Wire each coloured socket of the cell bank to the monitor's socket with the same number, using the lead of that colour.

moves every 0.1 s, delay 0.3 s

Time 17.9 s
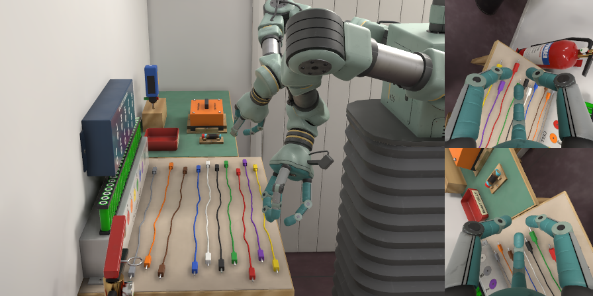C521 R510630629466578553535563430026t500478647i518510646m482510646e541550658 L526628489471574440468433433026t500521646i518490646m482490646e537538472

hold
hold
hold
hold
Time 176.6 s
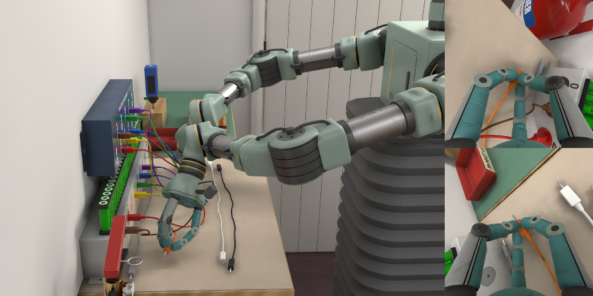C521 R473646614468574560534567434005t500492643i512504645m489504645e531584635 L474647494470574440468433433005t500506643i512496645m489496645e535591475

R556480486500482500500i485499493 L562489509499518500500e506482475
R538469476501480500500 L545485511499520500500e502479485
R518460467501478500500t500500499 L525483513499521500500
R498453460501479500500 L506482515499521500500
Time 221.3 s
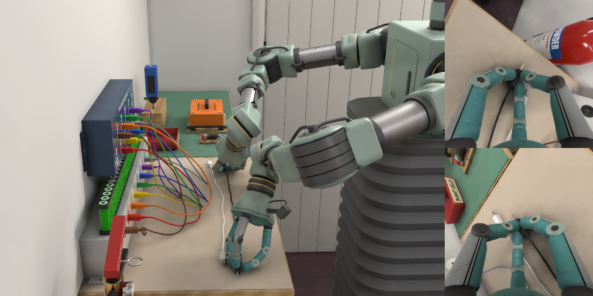C521 R499653607480574564522567429005t500492643i512504645m488504645e530583632 L506653484470575441466434433011t500511646i514494646m487494646e541582456

R502495500 L501495500t500496498i488505494
R502491499e500499501 L502491502m512504494
R502486497 L502486504
R501484494 L503484506i488504494
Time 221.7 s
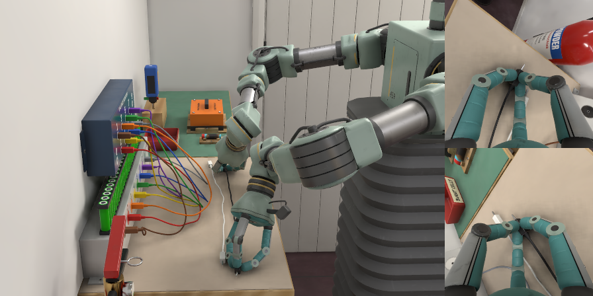C521 R499652607480574564522567429005t500492643i512504645m488504645e530583632 L506653484470575441466434433006t500507643i512496645m488496645e541582456

R501487495i488498494 L503487506i487503494
Lm512503494
R502497499
Ri487498494 L501498501
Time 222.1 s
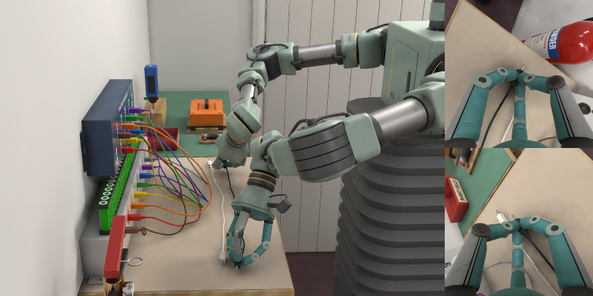C521 R499648606480574564522567429005t500492643i512504645m488504645e529580631 L506649485470575441466434433005t500507643i512496645m489496645e540578457

Lt500498499
Rm513498494 Li486502493
hold
Rt500501500
R501499501 L500498502m513503493
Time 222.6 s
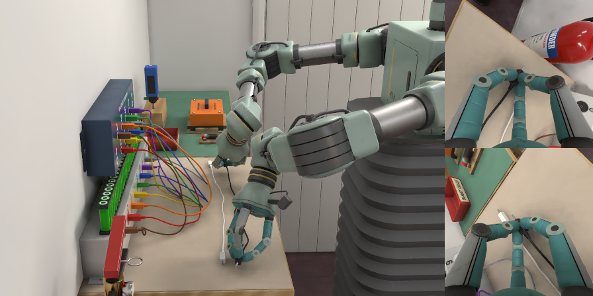C521 R499648606480574564522567429005t500492643i512504645m488504645e529579631 L506648486470575441466434433005t500507643i512496645m489496645e540578457

hold
hold
Li485502493
hold
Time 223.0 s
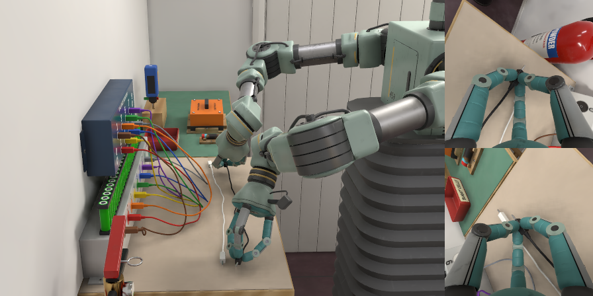C521 R499648606480574564522567429005t500492643i512504645m489504645e529579631 L506648486470575441466434433005t500507643i512496645m489496645e539578458

Lt500499500
Ri486499494
R502498500500499500500 L502498501500501500500
R502497500500497500500i486499493 L502498501500503500500
R503496500500493500500i486498493 L501496501500506501500
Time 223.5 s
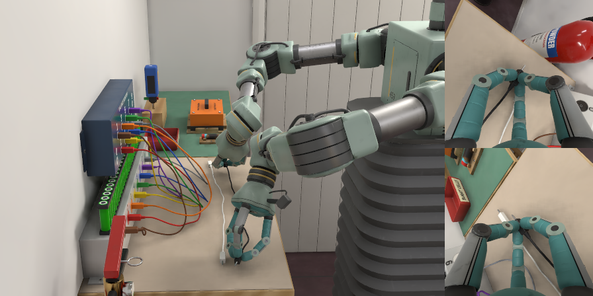C521 R499648606480574564522567429005t500492643i512504645m489504645e529579631 L506648486470575441466434433005t500507643i512496645m489496645e539578458

R504494500500490500500 L501495502500509501500
R506493499500486500500 L501493503499512501500i484501492
R507491496500482501500e503497511 L501491504499516501500e509509487
R505487491500479501500e502495509 L500489503499518501500
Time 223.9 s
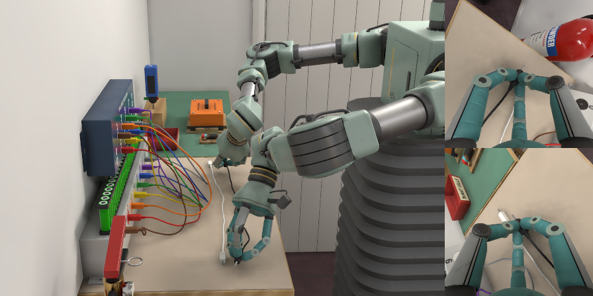C521 R499648606477574563525567430005t500493643i512504645m489504645e529579633 L506648486467575442464433435005t500507643i512496645m489496645e540578456

R502481484500477501500e500492503 L497487502499520501500
R497475474501477500500e498493497 L492486500500520501500
R491468463501477500500 L487484498500520501500
R486463456501478501500 L483482496500520502500i484502492m514503493
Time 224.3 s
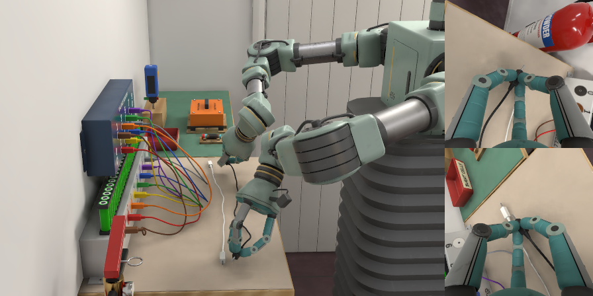C521 R500645604464574557538568437005t500493643i512504645m489504645e530577636 L505645487457574448453433443005t500507643i512495645m489495645e543580451

R483460452500479501500 L482482494499519502500
R483460450500480501500 L482482494499518502500
R483459449500480500500e494494475 L482481494499517501500
R485460449500480500500m514498493e495499475 L483481495500517501500t501500500
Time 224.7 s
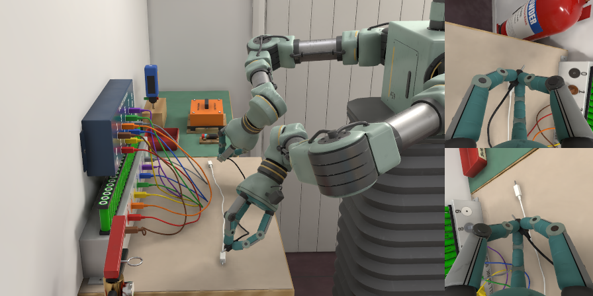C521 R497635592450573547553568450005t500493643i512504645m489504645e528573631 L501640487445573459442432455005t500507643i512495645m489495645e549581444

R486460449500480501500t501500500i485498493 L484481496500517501500
R487460449500481501500 L485482497500517501500
R488460448500481501500 L486482498499517501500
R488461447500481501500 L487482498499517501500i484502491
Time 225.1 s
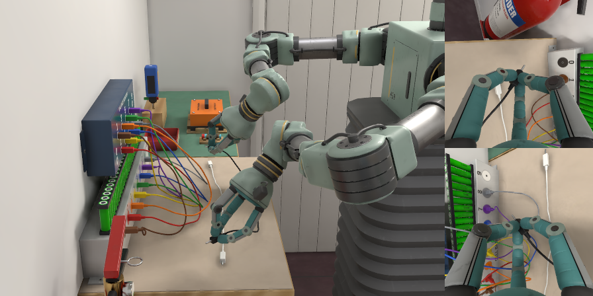C521 R490622574441573534563568463005t500493643i512504645m489505645e526570623 L494635485438572470435431467005t500507643i512495645m489495645e555579437

R489462447500481501500e498505467 L487482498499517502500
R489463447500481501500e500509467 L486484498500517502500
R489464446500480501500i485498492 L486486499500517501500i484502492
R487465445500480501500 L484487500500517501500t500501501
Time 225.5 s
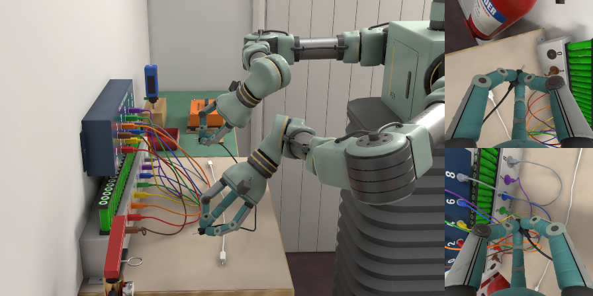C521 R485608554434572519570569479005t500492643i512504645m489505645e525569613 L488629484432571484431430482005t500507643i512495645m489495645e560576432

R485469445500480501500 L484491500499517501500
R481476445500481501500 L480497501499517501500
R474482446500481501500 L474502501500516501500
R467497454500484501500t500499500 L468512503500513501500
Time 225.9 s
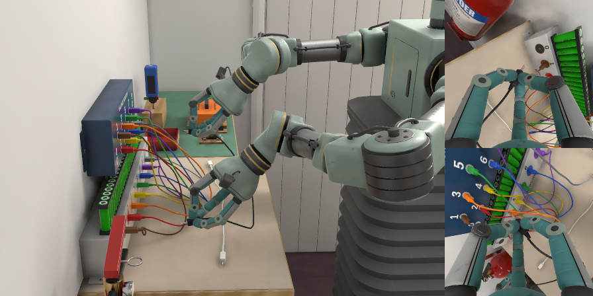C521 R481598537431572506572569493005t500492643i511504645m489505645e526570600 L483625484429571496430429494005t500507644i512495645m489495645e564573428

R459514468 L463524505500509501500
R456526482499494502500 L462531507
R457531492 L465533507
R464528497 L471527506
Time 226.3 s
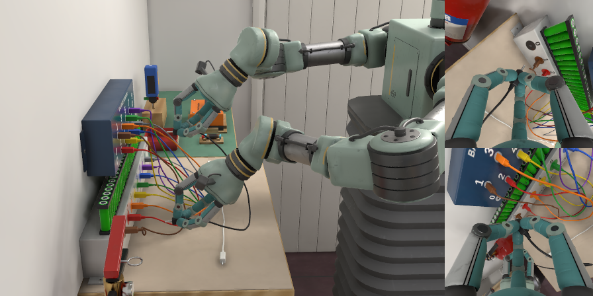C521 R472594519431572493572569508006t500492643i511504645m489505645e528572588 L474627484429570508430429506006t500508644i512495645m489495645e562574430

R473523499 L478521505
R483515500500500501500i485499493 L486514503
hold
R498502502t500504499i489496494m512495494
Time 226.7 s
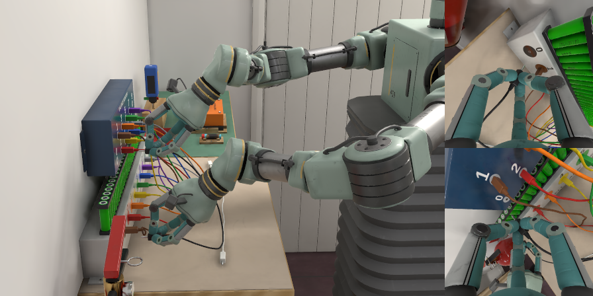C521 R458603515431572490571570510006t500492643i511504645m489505645e529575583 L462638486429570509430429508006t500508644i512495645m489495645e556580436

hold
R501499502i488496494
hold
Rt500503498
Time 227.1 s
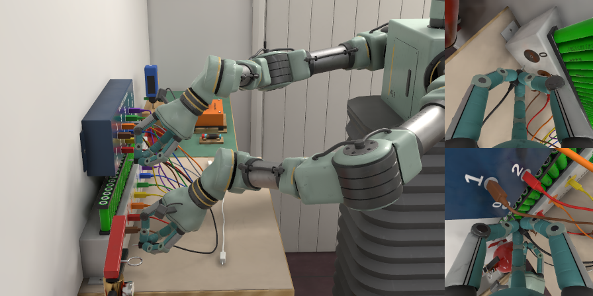C521 R454607515431571491571570510005t500493643i512503645m489504645e530575582 L460641486429570509431428508006t500508644i512495645m489495645e555581438

Ri487496494 L501498501
hold
L500498501
R499498502500500501500t500503499 L497498501500501501500
R495498502499501502500 L493498501500501502500
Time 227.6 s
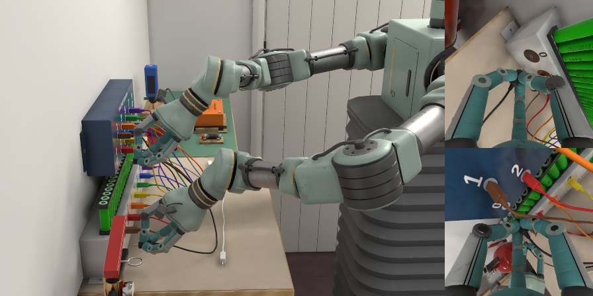C521 R454607515431571491571570510005t500493643i512503645m489504645e530575582 L460641486429570509431428508006t500508644i512495645m489495645e555581438

R492498502499501503500 L491497501500501502500
R491498502499501503500m513495494 L490497500500501502500
R492498502 L491497501
R494498502t500504498 L492498501
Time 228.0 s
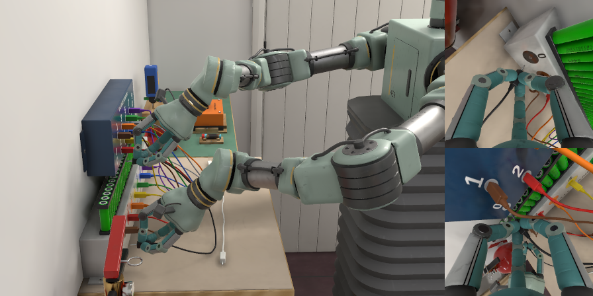C521 R453607515430571491570571510005t500493643i512503645m489504645e530575581 L458641486428569510432428509006t500508644i512495645m489495645e554581439

R495498502 L494498501m515502493
R495498502 L495498501
Ri486496493 L497498501m514502493
hold
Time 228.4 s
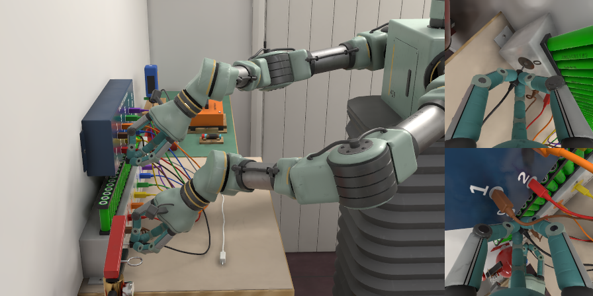C521 R450607515428569491568572509004t500494643i512503645m489504645e530575580 L454641486428568511433427509006t500508644i512495645m489495645e553581440

Li484501492
hold
hold
hold
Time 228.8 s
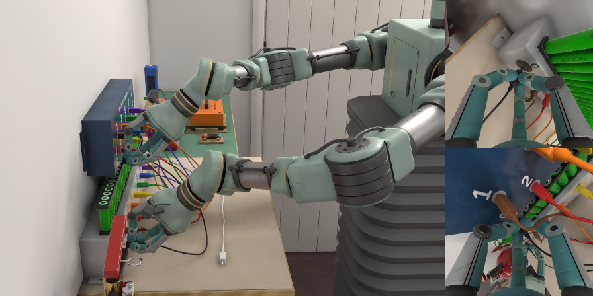C521 R449606515428569491568572509004t500494643i512504645m489504645e530574579 L453641486427568511433427509006t500508644i512495645m489495645e552581441

R500498501t500507496i482493489m518492489 L499498501t500496498i479505488m520506489
R499498501t500508495i481492488m519492488 L498498501t500494497i478505487m521506488
R497499502i480492488 L496498501
R495499503 L495498501t500496498
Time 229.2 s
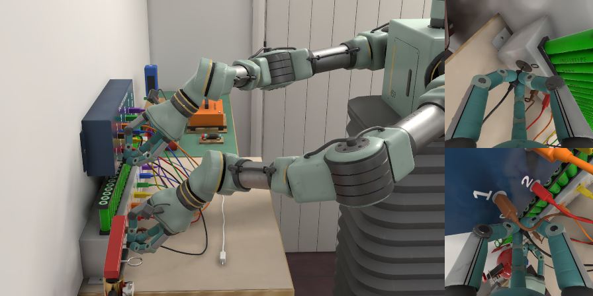C521 R448606515428569491568572509004t500494643i512504645m489504645e530574579 L453641486428568511433427509006t500507644i511495645m489495645e552581441

R493500503t500507496 L493498501t500497498i478506486m522507487
R493500503 L492498501i478506487m521506487
R495500503 L493499501t500499499i479507487m521504488
Li480508488
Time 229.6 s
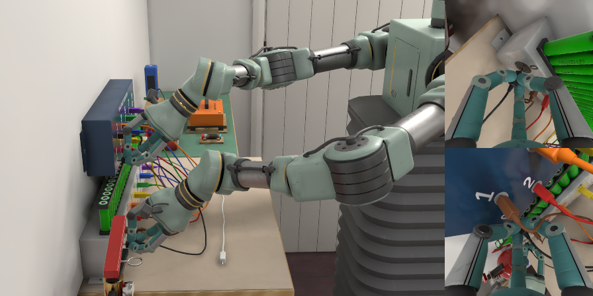C521 R447606515428569491568573509003t500495642i511503645m489503645e531573578 L452640486428568510433427509003t500504643i510493645m489496645e551581442

R497501503t500506497 Lm522502488
Li481509488
Lt500500501
Lm523502488
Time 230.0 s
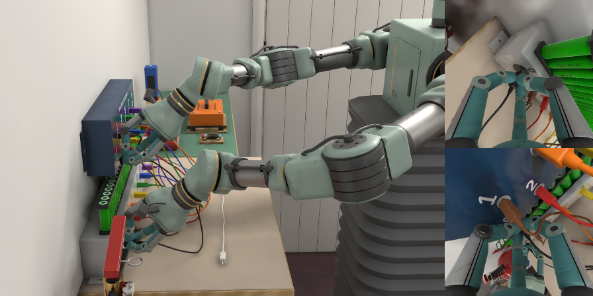C521 R447606515428569491568572509002t500496641i511504645m489504645e531573577 L451640486428568511432427509003t500504642i510492644m488496645e550581443

R499501502t500504498i483492490m517493490 L498499501i490505495m511503495
R500499501t500498501i490496495m510497495 L500499501t500500499i499500500m500501500
R501499501t500488504i502503500m498504500 Lt500501499i501499500m499500500
Rt500485504i505505501m495506501 L500499500t500503500i502499500m499499500
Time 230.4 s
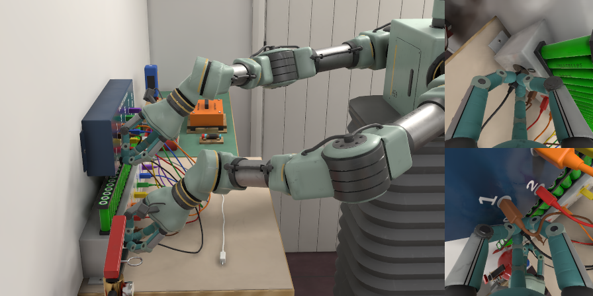C521 R447606515428569491568573509002t500496642i511504645m489504645e531573577 L451640486428568511432427509004t500504643i510492644m488496645e550581443

Rt500487504i505505501m495506501 Lt500504501i502499500m498498500
R503498502t500494502i505504501m495505501 Li502499500
Rt500493503m498501501 Lt500502500
Rt500492503i502502501 L503498501t500505501i501500500m500498500
